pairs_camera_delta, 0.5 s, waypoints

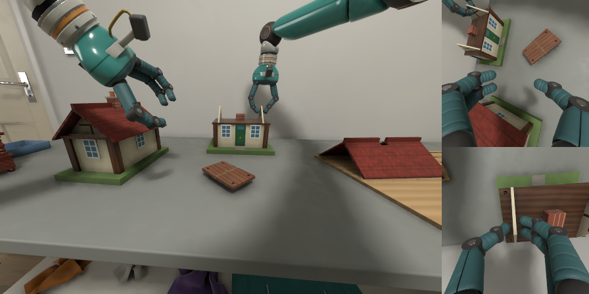R 152 -143 555, -5 95 32, -99 -8 7, 15, tips 0 -17 146, 12 16 146, -12 16 147. L -115 -75 303, 49 52 70, 8 77 -63, 59, tips 0 39 137, 12 -38 138, -12 -38 138. Base. Head -46 18. Camera 187, 0 -95 -31

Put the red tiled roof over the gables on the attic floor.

R: position x=+9 y=-47 z=-26 rotation rx=+0.1 ry=+9.4 rz=+2.9 grip=-1 thumb thumb_x=+0 thumb_y=+0 thumb_z=-1 index index_x=+0 index_y=+0 index_z=+0 middle middle_x=+0 middle_y=+0 middle_z=+0 | L: grip=-1 thumb thumb_x=+0 thumb_y=-1 thumb_z=+0 index index_x=+0 index_y=+0 index_z=+0 middle middle_x=+0 middle_y=+1 middle_z=+0
